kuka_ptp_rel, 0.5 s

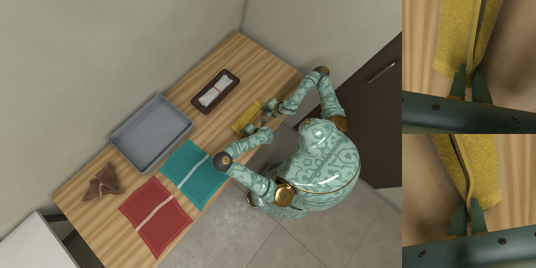R joints 117 47 -90 143 -156 110 -29, 511 -154 20, 55 3 -84, 84 -3 55, 8. L joints 131 21 -103 133 -146 105 -7, 505 54 19, 55 -1 -83, -83 -4 -55, 11. Torso joints 88. Base. Camera 379 514 1180, 25 -22 -94, -72 -70 -2

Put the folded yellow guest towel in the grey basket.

R: PTP_REL {A1 4.37, A2 -0.60, A3 3.47, A4 -1.56, A5 4.86, A6 1.86, A7 -2.72}
R: GRIP(6.1)
L: PTP_REL {A1 4.14, A2 1.63, A3 3.33, A4 -0.91, A5 4.32, A6 0.79, A7 -3.85}
L: GRIP(5.6)
